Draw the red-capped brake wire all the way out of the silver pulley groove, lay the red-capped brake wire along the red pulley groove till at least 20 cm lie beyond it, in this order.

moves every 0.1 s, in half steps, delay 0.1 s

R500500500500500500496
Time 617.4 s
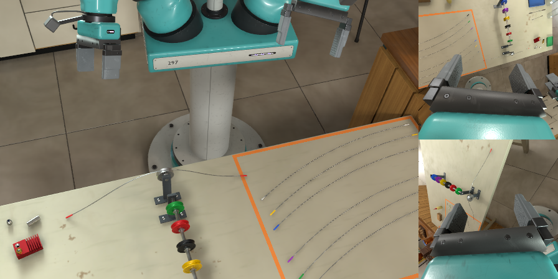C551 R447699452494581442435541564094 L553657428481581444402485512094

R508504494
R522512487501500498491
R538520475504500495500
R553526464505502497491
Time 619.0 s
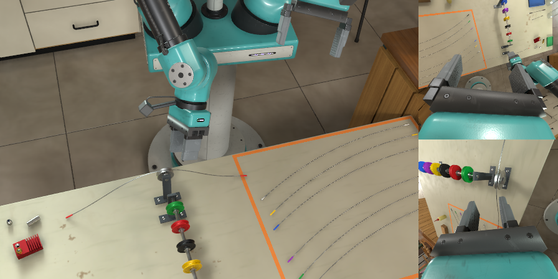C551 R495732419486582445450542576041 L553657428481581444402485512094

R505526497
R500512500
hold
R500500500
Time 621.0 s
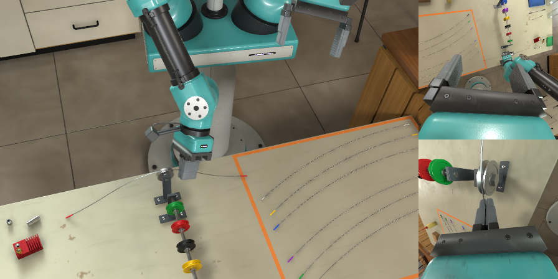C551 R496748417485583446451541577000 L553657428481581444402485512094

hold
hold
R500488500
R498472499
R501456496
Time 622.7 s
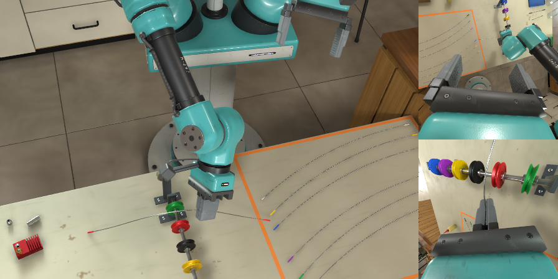C551 R506740383488581443449544574000 L553657428481581444402485512094

R502518494
R501510498
hold
R500500500
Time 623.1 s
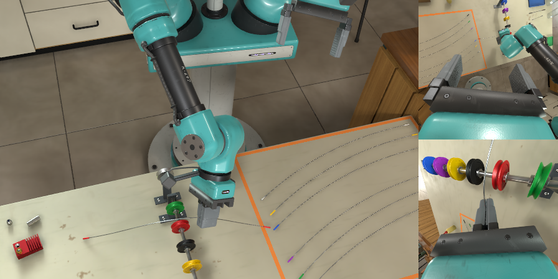C551 R507742382488581443449544574000 L553657428481581444402485512094

hold
hold
hold
hold
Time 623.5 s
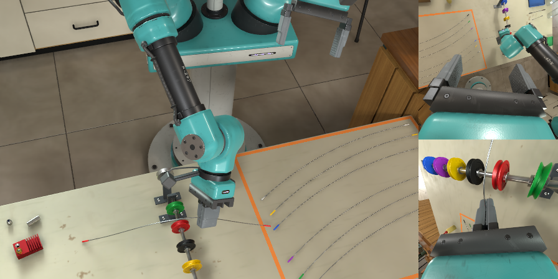C551 R507742382488581443449544574000 L553657428481581444402485512094

hold
hold
hold
hold
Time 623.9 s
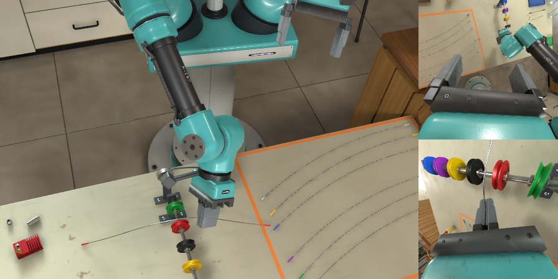C551 R507742382488581443449544574000 L553657428481581444402485512094

hold
hold
hold
hold
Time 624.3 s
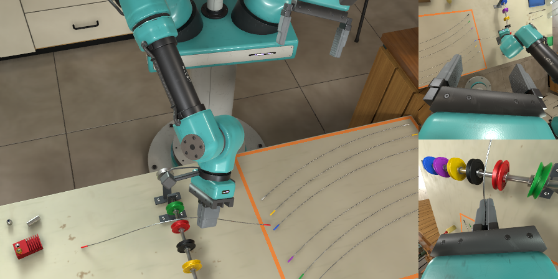C551 R507742382488581443449544574000 L553657428481581444402485512094

hold
hold
hold
hold
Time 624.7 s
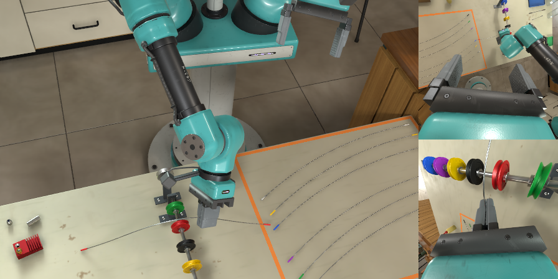C551 R507742382488581443449544574000 L553657428481581444402485512094

hold
hold
hold
hold
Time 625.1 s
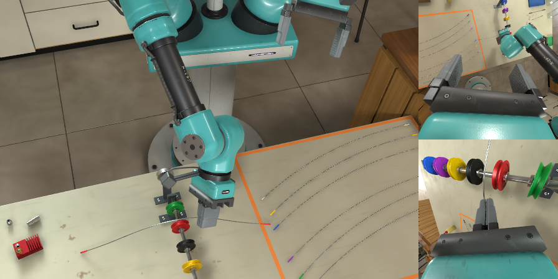C551 R507742382488581443449544574000 L553657428481581444402485512094

R499510502
R500518503
R500520503
R499518502
R500518500
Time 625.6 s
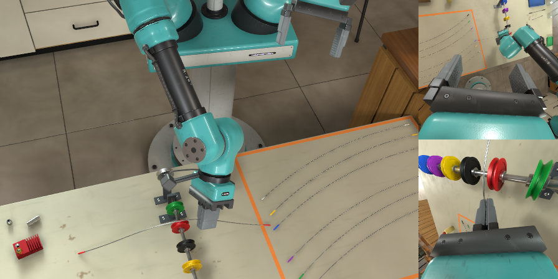C551 R507745383488581443449544574000 L553657428481581444402485512094

R500514500
R500508500
R500504500
hold
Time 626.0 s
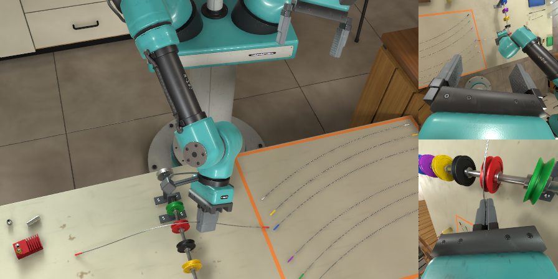C551 R507748383488581443449544574000 L553657428481581444402485512094

hold
R500500500500500500522
hold
hold
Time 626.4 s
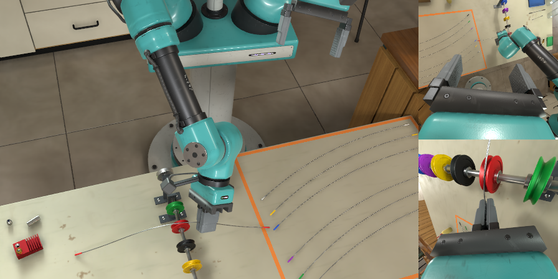C551 R507748383488581443449544574010 L553657428481581444402485512094

hold
R502498501500500500508
R502486507
R502472513500500500514
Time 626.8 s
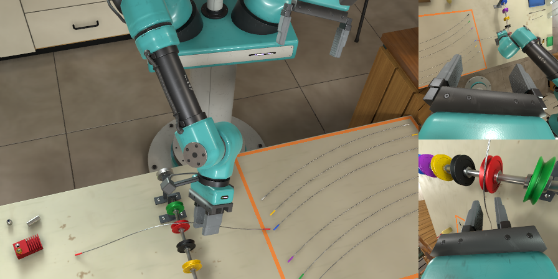C551 R507748383488581443449544574030 L553657428481581444402485512094

R504458520
R504450525500500500519
R503444527
R502440528500500500522
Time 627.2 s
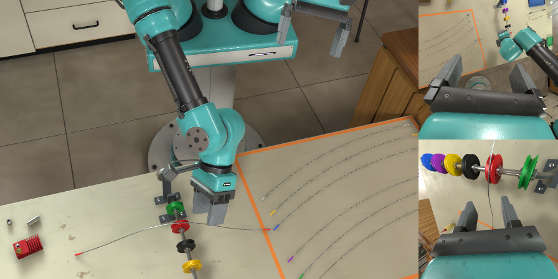C551 R508738388488581443449545574057 L553657428481581444402485512094

R500430530
R499424534500500500522
R498426533
R499436528502500501510
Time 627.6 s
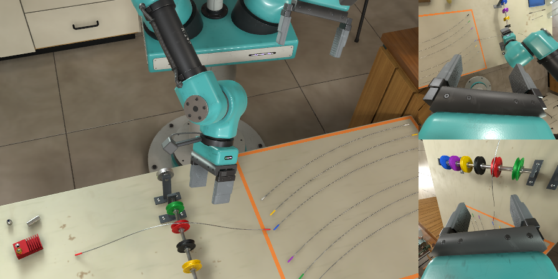C551 R508723395488581442449545573088 L553657428481581444402485512094

R498452520
R501468514
R499484507
hold
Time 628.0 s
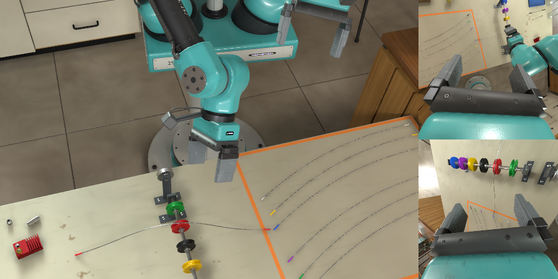C551 R508713399488581443449544574094 L553657428481581444402485512094

hold
hold
hold
hold
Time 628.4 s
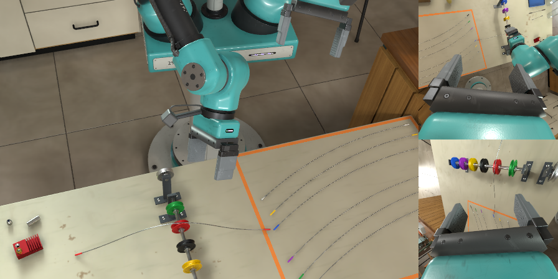C551 R507713399488581443449544574094 L553657428481581444402485512094

hold
hold
hold
hold
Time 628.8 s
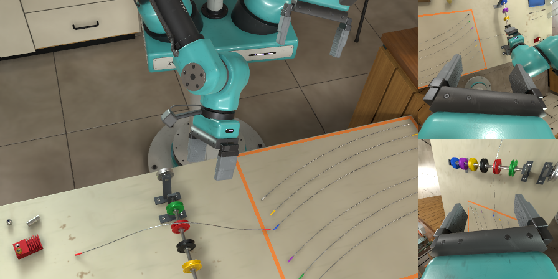C551 R507713399488581443449544574094 L553657428481581444402485512094

done
